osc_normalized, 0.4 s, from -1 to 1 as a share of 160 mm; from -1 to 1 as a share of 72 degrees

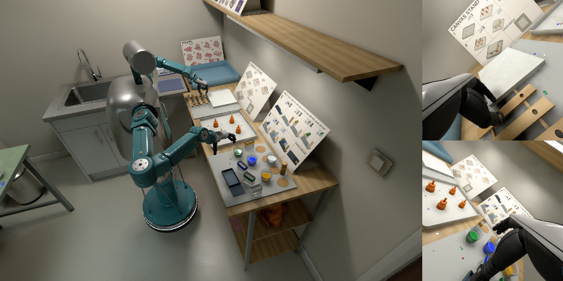R 402 -345 1072, 19 7 -98, 92 33 21, 96, tips 15 -12 123, 21 106 124, 4 106 125. L 478 426 966, 0 0 -100, -100 0 0, 15, tips 15 -26 124, 15 -67 125, 6 -44 74. Base. Camera 169 -1118 1832, 16 73 -66, 96 -27 -6

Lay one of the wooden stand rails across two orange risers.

[0.000, 0.000, 0.000, 0.000, 0.000, 0.000, -1.00, 0.000, 0.000, 0.000, 0.000, 0.000, 0.000, 0.000, 0.000, 0.000, 0.040, -0.004, -0.119, 0.000, 0.000, 0.000, 0.69, 0.000, 0.000, 0.000, 0.000, 0.000, 0.000, 0.000, 0.000, 0.000, 0.000, 0.000, 0.000]
